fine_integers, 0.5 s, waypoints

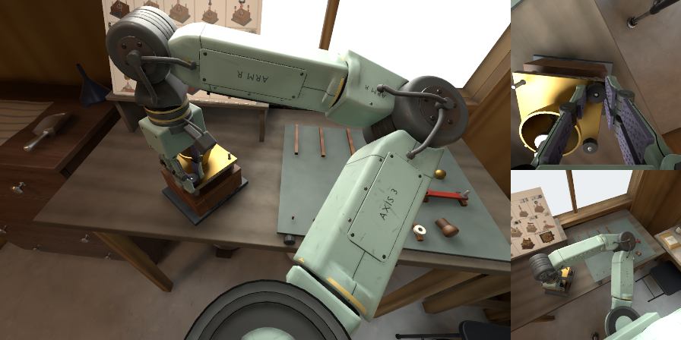R 508 178 138, 0 0 -100, -86 50 0, 24. Base. Camera 234 10 486, 66 9 -75, 13 -99 0
50825,17782,13834,15635,-27221,5,2414,0,0,0

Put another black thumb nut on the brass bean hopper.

50851,17687,13577,2129,-31336,-17,105,0,0,0
